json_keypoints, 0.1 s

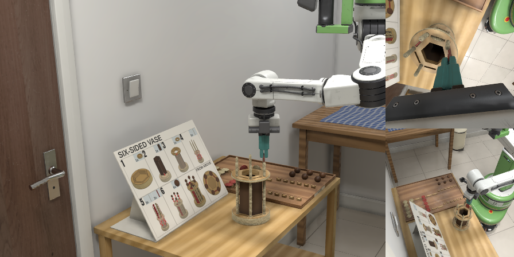R 597 297 225, 0 0 -100, -92 -38 0, 3. Base. Camera 29 1780 774, 47 -84 -28, -88 -48 -3
{"arm": {"points": [597.4, 297.3, 344.9, 607.9, 301.5, 224.9, 587.0, 292.9, 224.9]}, "base": [0.0, 0.0, 0.000]}

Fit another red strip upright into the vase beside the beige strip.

{"arm": {"points": [596.6, 297.2, 319.1, 607.7, 301.6, 199.2, 586.3, 292.8, 199.1]}, "base": [0.0, 0.2, 0.000]}
